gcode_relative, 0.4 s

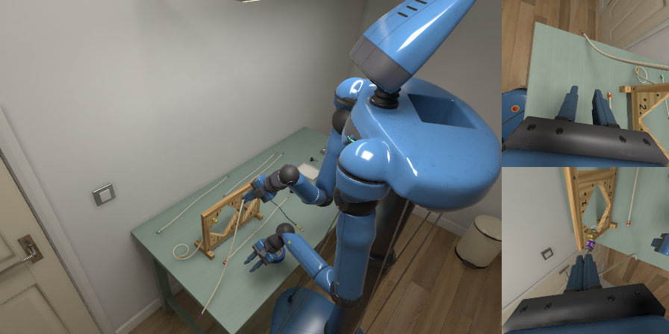R 420 -21 393, 70 -5 -71, -67 28 -68, 4. L 368 101 126, 55 27 -79, 74 -59 31, 29. Base. Camera 252 850 1215, 14 -79 -60, -98 -20 4

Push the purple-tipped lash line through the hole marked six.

T1 G91 G1 X-29.9 Y-89.4 Z-32.4 A-15.1 B0.9 C-6.9 S0.0
T2 G91 G1 X7.7 Y-5.3 Z-2.3 A1.0 B1.6 C2.5 S29.0
